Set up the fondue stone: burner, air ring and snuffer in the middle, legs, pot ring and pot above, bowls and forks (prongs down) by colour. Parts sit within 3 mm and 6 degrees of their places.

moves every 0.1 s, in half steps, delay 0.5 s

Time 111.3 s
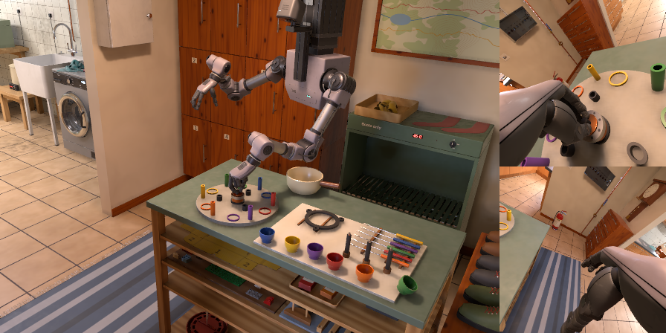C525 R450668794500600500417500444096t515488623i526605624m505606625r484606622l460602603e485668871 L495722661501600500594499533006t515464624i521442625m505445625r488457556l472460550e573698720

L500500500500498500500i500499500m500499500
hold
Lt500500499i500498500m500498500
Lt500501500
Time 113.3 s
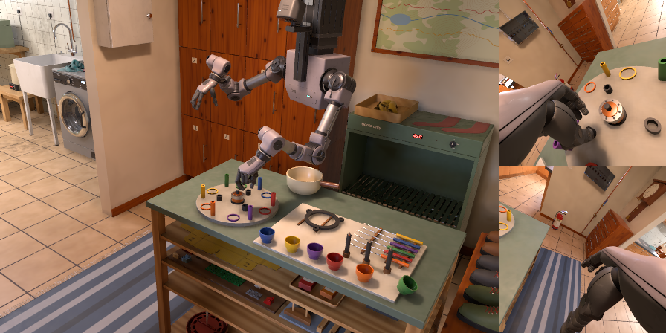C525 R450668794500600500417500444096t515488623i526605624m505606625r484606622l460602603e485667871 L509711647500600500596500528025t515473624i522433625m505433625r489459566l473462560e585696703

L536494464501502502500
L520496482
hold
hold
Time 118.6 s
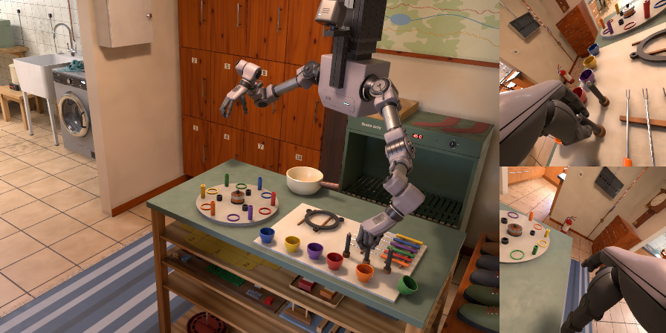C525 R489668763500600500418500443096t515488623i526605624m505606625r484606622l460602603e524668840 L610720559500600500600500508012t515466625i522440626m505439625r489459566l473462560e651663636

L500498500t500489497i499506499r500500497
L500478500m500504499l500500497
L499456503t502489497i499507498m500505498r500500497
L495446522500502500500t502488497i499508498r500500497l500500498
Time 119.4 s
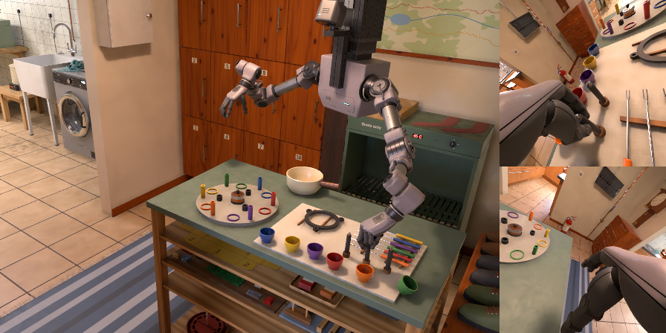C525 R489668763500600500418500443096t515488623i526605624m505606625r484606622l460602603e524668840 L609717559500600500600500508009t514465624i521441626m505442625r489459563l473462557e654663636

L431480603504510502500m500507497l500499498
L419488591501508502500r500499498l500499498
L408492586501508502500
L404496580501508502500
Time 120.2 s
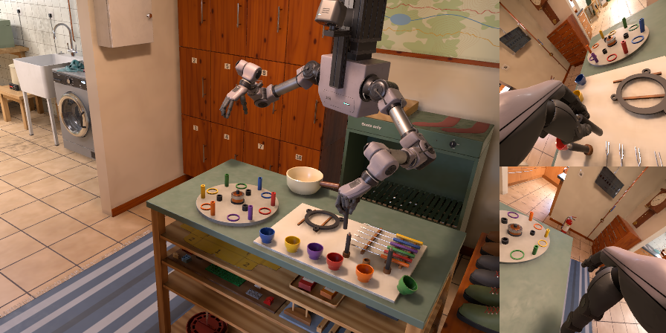C525 R489668763500600500418500443096t515488623i526605624m505606625r484606622l460602603e524668840 L590702593500600499600500498007t514465624i521442625m505443625r488458556l473461552e670674645

L403500578500510500500
L404500577500510500500
L404500577500508500500
L400500577500508500500
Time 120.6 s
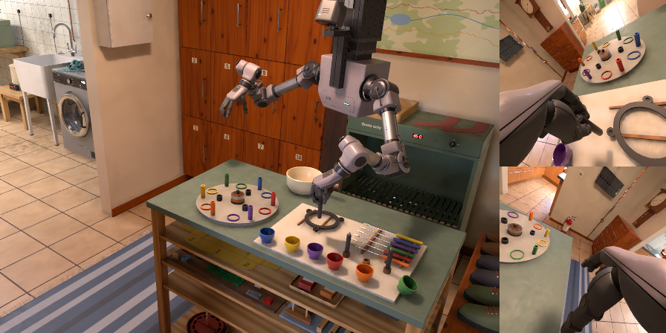C525 R489668763500600500418500443096t515488623i526605624m505606625r484606622l460602603e524668840 L568702611500600500600500491007t514465624i521442625m505443625r488457556l472460551e645688656

L397500569500508500500
L393504556500508500500
L387508543500510500500
L388510526498508501500
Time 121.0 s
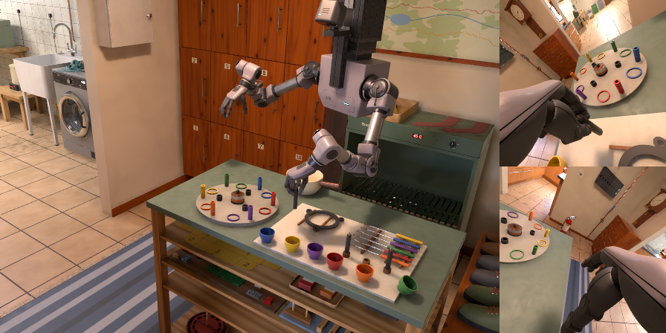C525 R489668763500600500418500443096t515488623i526605624m505606625r484606622l460602603e524668840 L547702627500600500599500484007t514465624i521442625m505443625r488457556l472460551e619692672

L393514512498506501500
L421524504498506501500
L454530499
L480524499
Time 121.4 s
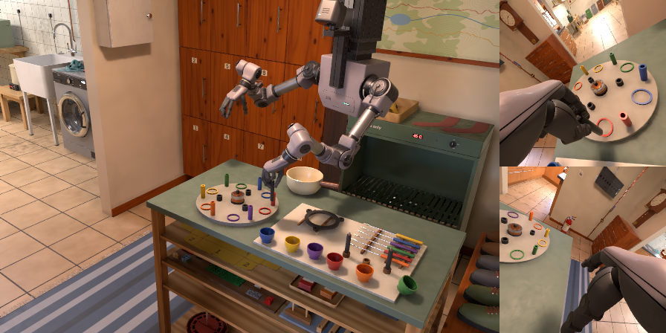C525 R489668763500600500418500443096t515488623i526605624m505606625r484606622l460602603e524668840 L524703641500600501598500478007t514465624i521442625m505443625r488457556l472460551e598685684

L493512497t504484494l500499500
hold
hold
L502500499
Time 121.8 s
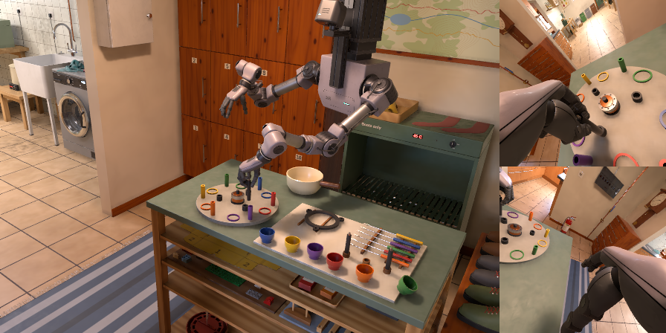C525 R489668763500600500418500443096t515488623i526605624m505606625r484606622l460602603e524668840 L504707644501600500596499473007t514465624i521442625m505443625r488457556l472460551e587673684

hold
hold
L502502496503500501500
L504506495504500502500t502485495i499511496
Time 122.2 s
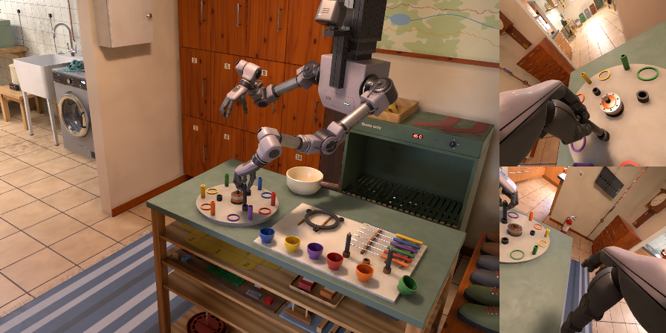C525 R489668763500600500418500443096t515488623i526605624m505606625r484606622l460602603e524668840 L502710644500600500596500473007t515465624i521442625m505443625r488457556l472459551e587673684

L504508495504500502500
L503510498
L501510497
L500510500
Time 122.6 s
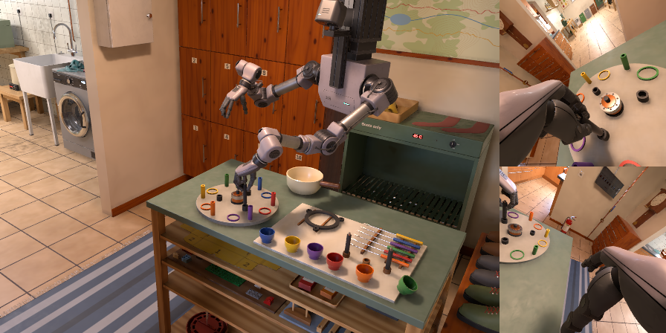C525 R489668763500600500418500443096t515488623i526605624m505606625r484606622l460602603e524668840 L502710644500600500596500473007t515465624i521442625m505443625r488457556l472459551e587673684

L500508500
L500508500
L500508500
L500510500
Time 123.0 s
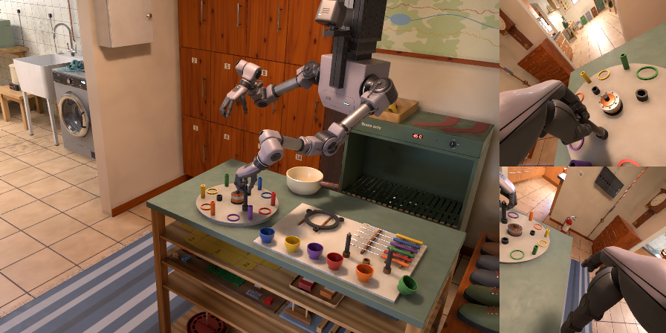C525 R489668763500600500418500443096t515488623i526605624m505606625r484606622l460602603e524668840 L503712643499600502596502473007t515465624i521442625m505443625r488457556l472459551e588674683

L500510500
L499508498
L499508498
L500508500
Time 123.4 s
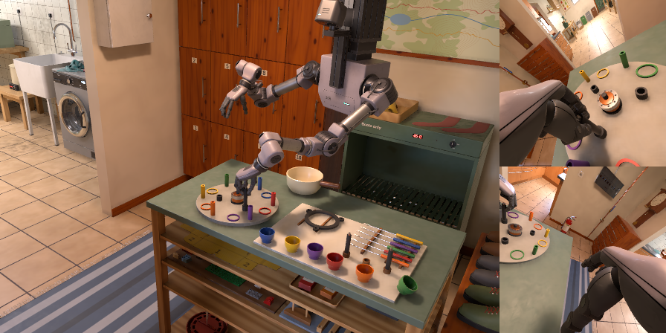C525 R489668763500600500418500443096t515488623i526605624m505606625r484606622l460602603e524668840 L503714643499600502596502473007t515465624i521442625m505443625r488457556l472459551e589674683

L500508500
hold
L500500500
L501500502
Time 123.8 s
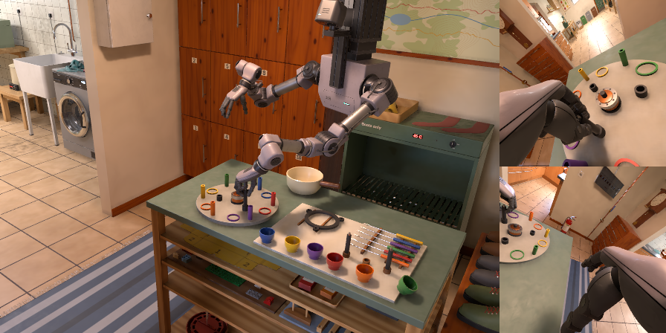C525 R489668763500600500418500443096t515488623i526605624m505606625r484606622l460602603e524668840 L503717643499600502596502473007t515465624i521442625m505443625r488457556l472459551e589674683

hold
hold
hold
hold
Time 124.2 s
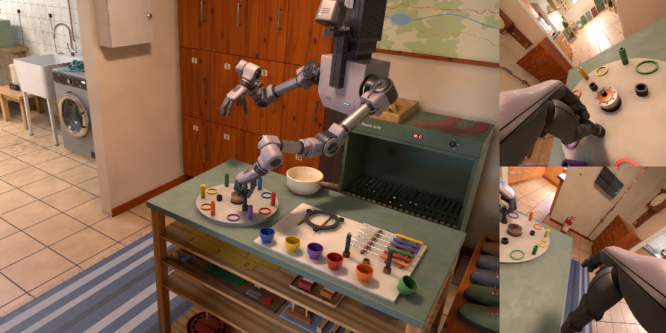C525 R489668763500600500418500443096t515488623i526605624m505606625r484606622l460602603e524668840 L503717643499600502596502473007t515465624i521442625m505443625r488457556l472459551e589674683

Lt501490497i499507497m500503498
L500500500500498500500t500498500i500502500m500501500
Lt500501500i500499500m500499500
hold
Li500499500m500499500
Lt500500499i500499500m500499500
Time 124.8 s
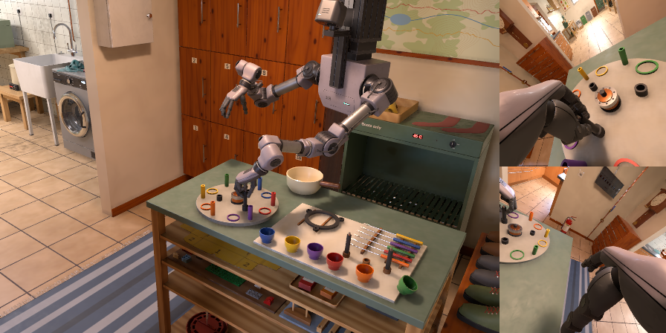C525 R489668763500600500418500443096t515488623i526605624m505606625r484606622l460602603e524668840 L503717643499600502596502473008t514465624i521442625m505443625r488457556l472459551e589674683

Lt500503500i500496500m500496500
Lt501508500i501492500m500492500r500501504l500502503
Lt501506500i501494500r500502506l501503505
Lr500502507l501502506
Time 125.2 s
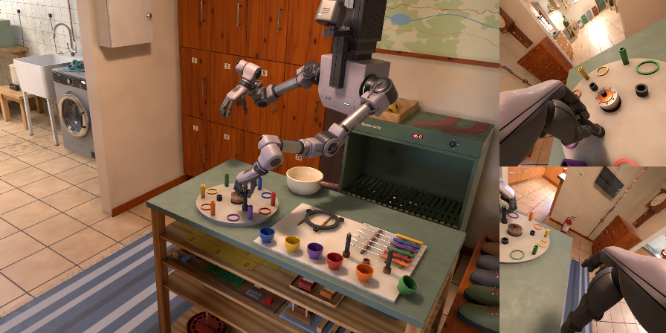C525 R489668763500600500418500443096t515488623i526605624m505606625r484606622l460602603e524668840 L503717643499600502596502474011t514467625i522440626m505441625r488457556l472459551e589674683

Lr500501505l500501505
Lr500500504
L500496500r500500502l500500502
L500478500t500499500
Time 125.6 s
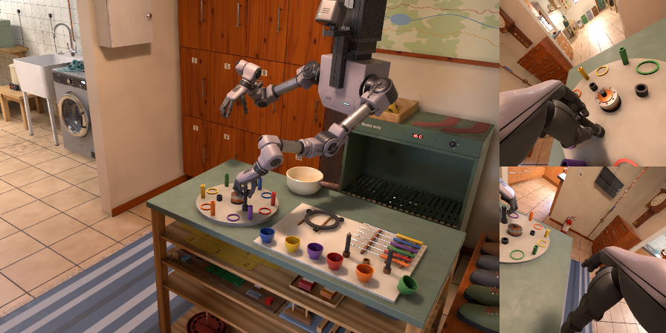C525 R489668763500600500418500443096t515488623i526605624m505606625r484606622l460602603e524668840 L503717643499600502596502474024t515473624i522434626m505434625r488459560l473461554e589674683

L502456499l500500501
L505440497
L514438488t500501500r500500501
L542460465500494500500t500501500
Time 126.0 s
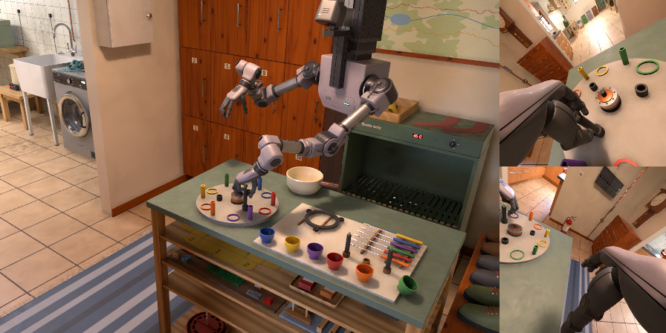C525 R489668763500600500418500443096t515488623i526605624m505606625r484606622l460602603e524668840 L503717643499600502596502474026t515474624i522433626m505433625r489460565l473462559e589674683

L570484442502488499500
L590500429502486499500
L596500423500484500500
L602502422500484500500
